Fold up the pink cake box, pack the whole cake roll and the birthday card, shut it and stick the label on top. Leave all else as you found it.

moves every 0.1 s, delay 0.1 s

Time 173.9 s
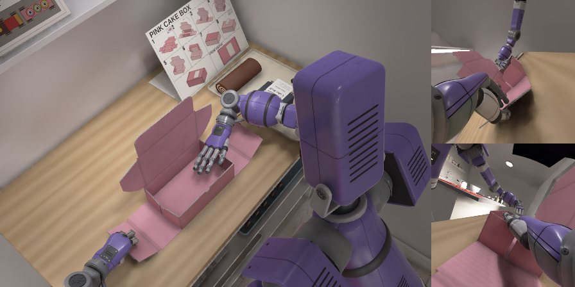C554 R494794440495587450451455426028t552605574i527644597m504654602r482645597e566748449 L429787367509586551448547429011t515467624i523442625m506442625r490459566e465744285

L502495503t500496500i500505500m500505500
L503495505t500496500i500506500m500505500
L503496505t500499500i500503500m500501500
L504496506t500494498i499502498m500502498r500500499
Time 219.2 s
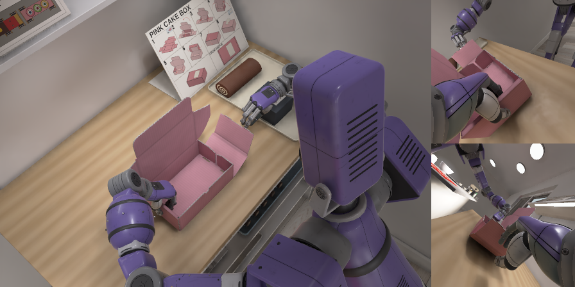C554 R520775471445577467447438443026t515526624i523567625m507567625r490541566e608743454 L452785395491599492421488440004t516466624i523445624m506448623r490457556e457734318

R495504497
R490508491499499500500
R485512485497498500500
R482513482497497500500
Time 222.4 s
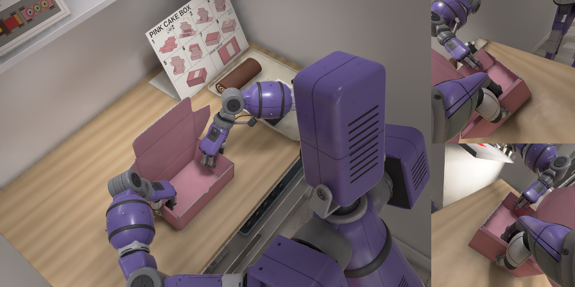C554 R491785440500600504435503424020t515529624i523563624m506564624r490543556e577736458 L452785395491599492421488440004t516466624i523445624m506448623r490457556e457735318

R503501502499500498500t501518495i499494499m500494498
R502501502t502518494i499492497m500492497
Rt502519494i499490497m500491497
Rt502520494m499490497
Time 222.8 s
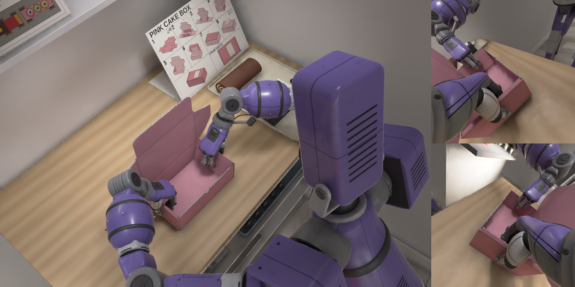C554 R492784440503600505435506424019t515530624i523564625m506564624r490543557e576735458 L452785395491599492421488440004t516466624i523445624m506448623r490457556e456735318

R502502502t502521493i499490497m499490496r500499502
Rt502523492i499490497m499489496
R502502503498501500500t503524491i499489496
R502502503497501501500t503525490i499488496m500488495r500499501
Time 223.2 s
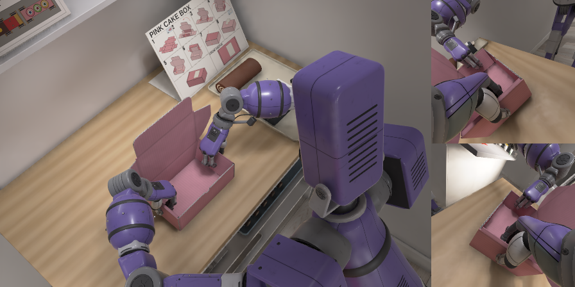C554 R492784440503600505435506424017t515531624i523563625m506563625r490543557e577735458 L452785395491599492421488440004t516466624i523445624m506448623r490457556e457735318

R502502504495501503500t503527490
R502501504494501504500
R502501504493501504500t503529488i498489496m499488494 Lt499481493
R502502504494501504500t503530487i498489496
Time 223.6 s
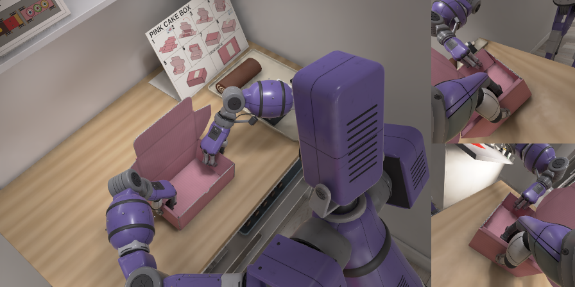C554 R492784440500600501435501424016t515531624i524561624m507561624r490544557e578736458 L452785395491599492421488440004t516466624i523445625m506448623r490457556e457735318

R502502503495501502500t504531487i498488496r500499500
Rt504532486
R501503503497501501500t504533485m499488494
Rt504534484i498488495
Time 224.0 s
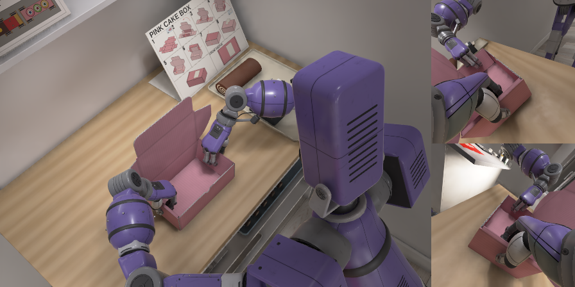C554 R492784440496600497435496424014t515531624i524560624m506560624r490544557e580737458 L452785395491599492421488440004t516466624i523445625m506447623r490457555e457735318

Rt504535483i498487495
hold
hold
R501503502498501499500t504532486i498489496m499490495r500499499
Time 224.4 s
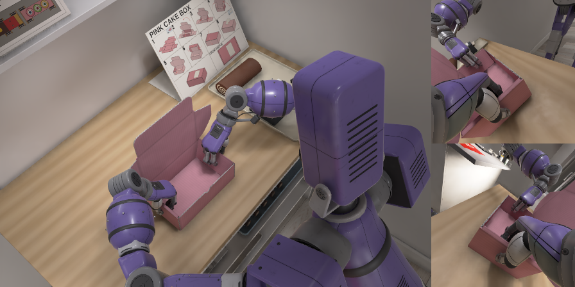C554 R492784440496600497435495424014t515531624i524560624m506560624r490544557e580737458 L452785395491599492421488440004t516466624i523445625m506447623r490457556e457735318

R501503502500502498500t503530487m499491496
R501503502501502497500t503529488i498490496
R501503502502502497500t503528489i498491497m500492497
R501504502503501496500t503527489
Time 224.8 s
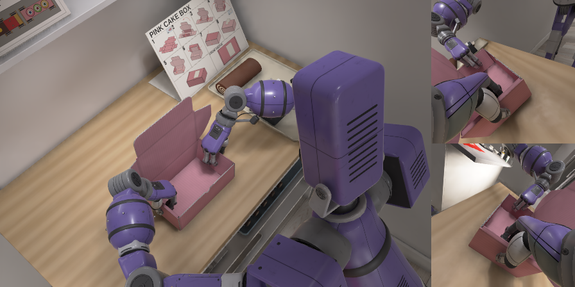C554 R492784440499600500435499424013t515532624i524560624m506560624r490544556e579736458 L452785395491599492421488440004t516466624i523445625m506448623r490457555e457735318

R501504501503501496500t503526490
R501504501503501496500t503525490
R501504501504501495500t503524491
R501504500504501495500
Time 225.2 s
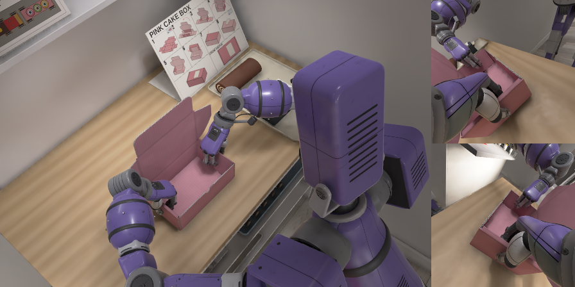C554 R492784441504600506435507425011t515533624i523560624m506560624r490544556e577735458 L452785395491599492421488440004t516466624i523445625m506448623r490457555e457735318

R500504500504501495500t503522491
R500504499504501496500
R500504499504501496500
R500504499504500496500 Lt500481494i498509496
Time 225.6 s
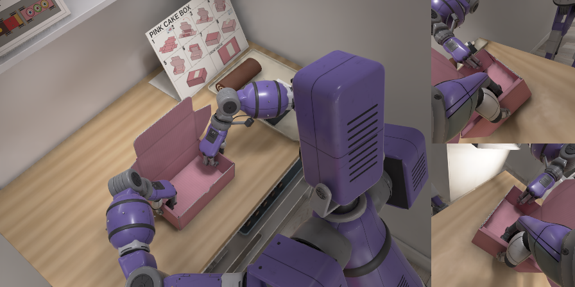C554 R493785441511599513435517426009t515535623i523558624m506559623r490544555e574734458 L452785395491599492421488440004t516466624i523445625m506448623r490457555e457735318

R500504499504500496500
R500504499503500497500
R500504499501500498500
hold
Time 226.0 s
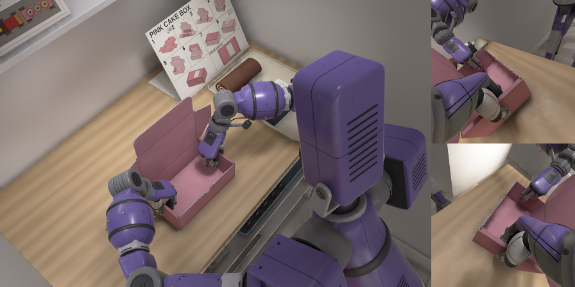C554 R493785441515597518435524428007t515535623i523558623m506558623r490543556e572733458 L452785395491599492421488440004t516466625i522445624m506447623r490457556e457735318

Ri499495498m500495498
R501503499
hold
Rt504524489i499492497m499493497
Rt505530486i499489496m499490496
Rt505531485
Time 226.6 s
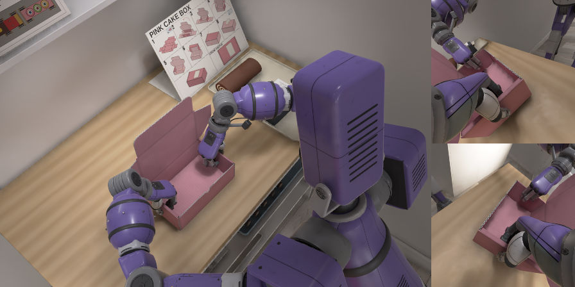C554 R493785441516597519435524428007t515536623i523558623m506558623r490543556e571733458 L452785395491599492421488440004t516466625i522445624m506447623r490457556e457735318

R500503499499500500500t506533484i498487495m500487495
R500503499498500501500
R501503500496500502500
R501503500495499503500
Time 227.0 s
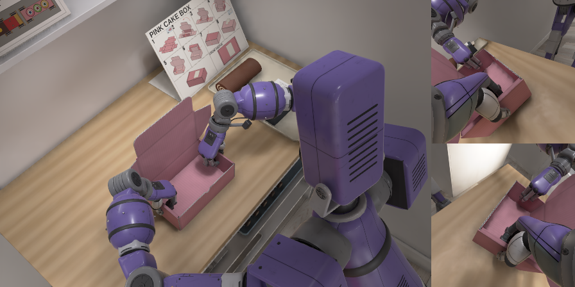C554 R493785441515597517435523428006t515536623i523556623m507557623r490543556e572733458 L452785395491599492421488440004t516466625i522445624m506447623r490457556e457735318

R501503500495500503500
R502503500495500503500
R502503501495500503500
R502503501495501503500
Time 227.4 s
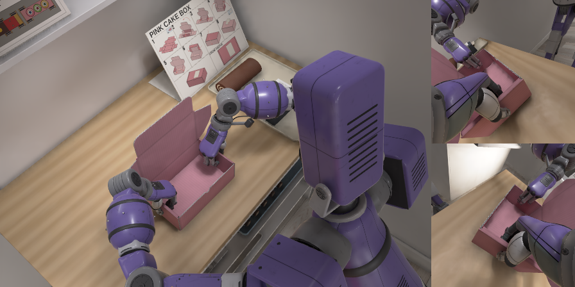C554 R493785441510599513435516426006t515536623i523556623m507556623r490544556e574734458 L452785395491599492421488440004t516465625i522445624m507447623r490457555e457735318

R502504501496501502500t506534482
R502504501496501501500
hold
R502504501497501501500
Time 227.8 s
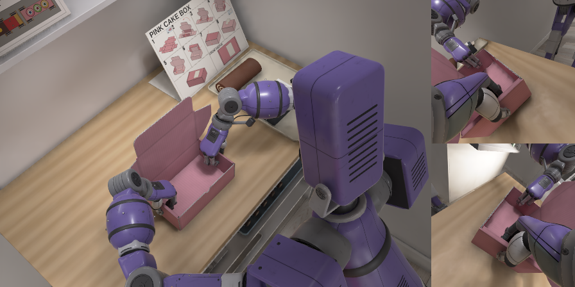C554 R493784441508599510435513425005t515535623i523556623m507556623r490544556e575735458 L452785395491599492421488440004t516465625i522445624m507447623r490457556e457735318

Re504499501
hold
hold
R502505501t505532484i498490496m498491495
